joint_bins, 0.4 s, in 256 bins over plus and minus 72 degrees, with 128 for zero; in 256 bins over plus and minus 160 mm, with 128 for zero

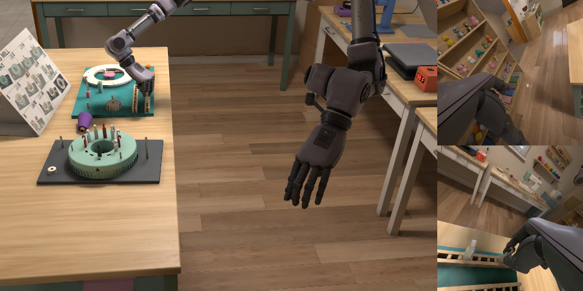R joints -15 45 73 82 -89 -130, 179 -501 74, -4 3 -100, -33 94 4, 0, tips 13 38 124, 21 53 126, 5 44 67, -11 40 59, -27 38 54. L joints 24 25 91 24 -78 0, 592 424 327, 0 0 -100, -100 0 0, 96, tips 15 12 123, 26 -105 124, 5 -106 125, -16 -106 122, -40 -102 103. Torso joints 787. Base. Camera 1349 760 947, -67 -51 -55, -62 78 3

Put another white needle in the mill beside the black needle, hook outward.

122 137 140 138 130 137 0 129 128 128 128 128 128 128 128 125 128 129 127 128 129 126 128 128 128 128 128 128 255 128 128 128 128 128 128 128 128 128 128 128 128 128 128 128 128 128 128 128
